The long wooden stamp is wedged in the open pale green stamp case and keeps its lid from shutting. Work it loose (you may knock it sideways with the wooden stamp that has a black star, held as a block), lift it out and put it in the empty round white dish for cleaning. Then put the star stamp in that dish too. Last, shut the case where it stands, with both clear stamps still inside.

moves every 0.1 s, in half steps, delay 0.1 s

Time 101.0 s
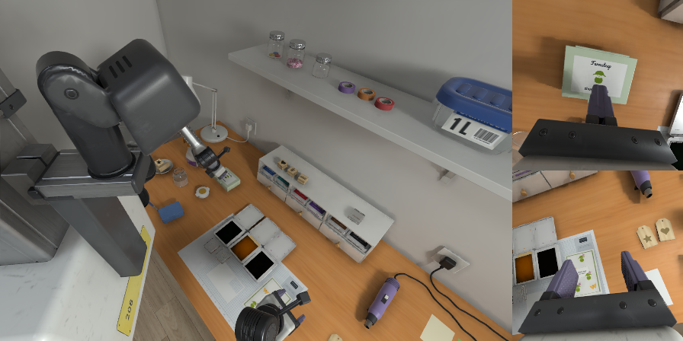C546 R537685297557571542560500420070e491680203 L470707445528592527569500427000e407599445

L459426484496500505540
L447430480496500505540
L443436479495500504540
L446444479495500504540
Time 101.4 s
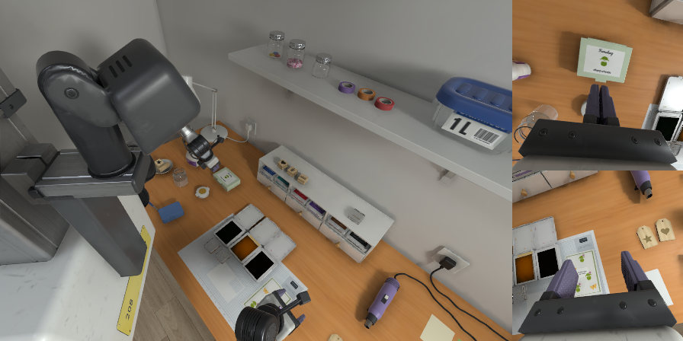C546 R537685297557571542560500420070e491680203 L461691441525594525569501427011e397582439

L452450483496500505540
L463462486496500505540
L475474490498500503540
L486486495499500502540
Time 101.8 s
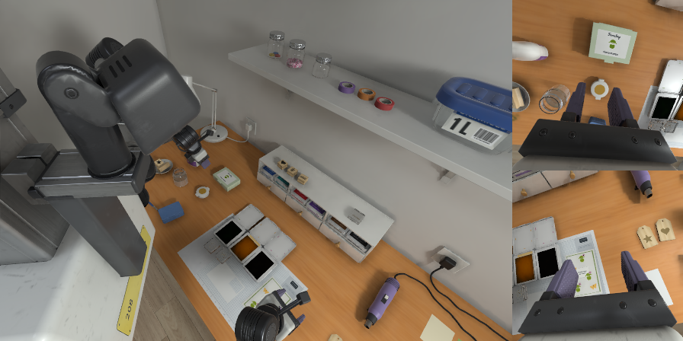C546 R537685297557571542560500420070e491680203 L451682437523595522569501427047e392571433

L496496499500500500540
L500500500500500500533
hold
hold
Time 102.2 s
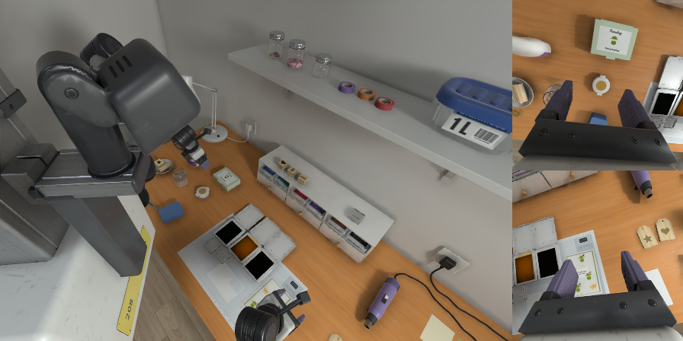C546 R537685297557571542560500420070e491680203 L450680437522595522569501427083e392570432

hold
hold
hold
hold
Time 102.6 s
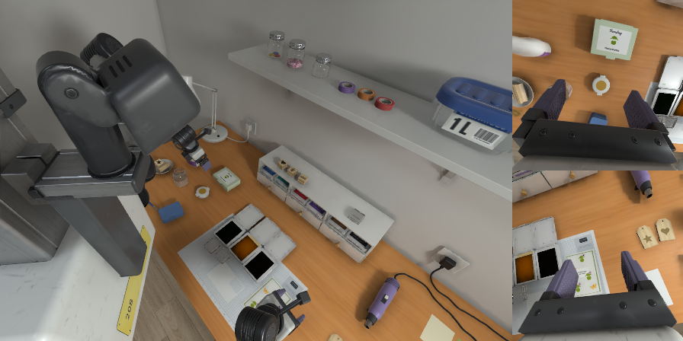C546 R537685297557571542560500420070e491680203 L450680437522595522569501427094e392570432

hold
hold
hold
hold
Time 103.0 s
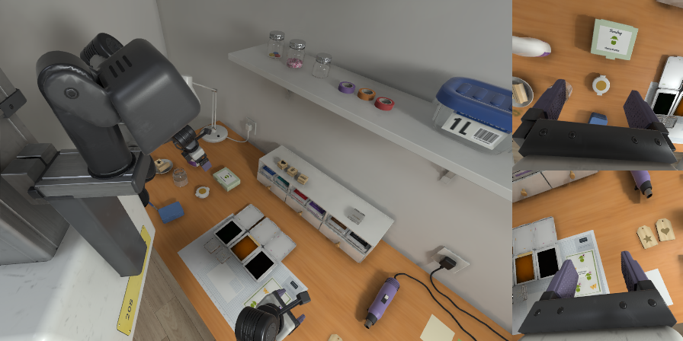C546 R537685297557571542560500420070e491680203 L450680437522595522569501427094e392570432

hold
hold
hold
hold
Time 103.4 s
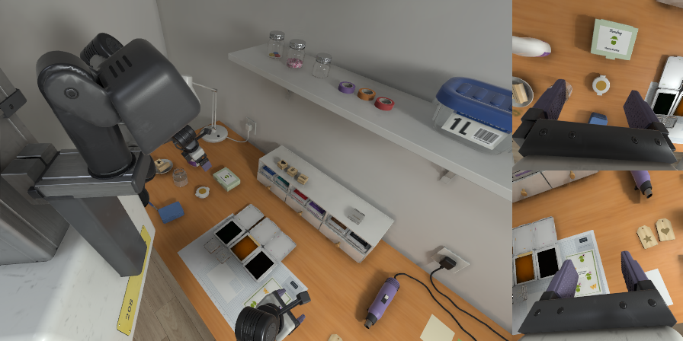C546 R537685297557571542560500420070e491680203 L450680437522595522569501427094e392570432

done
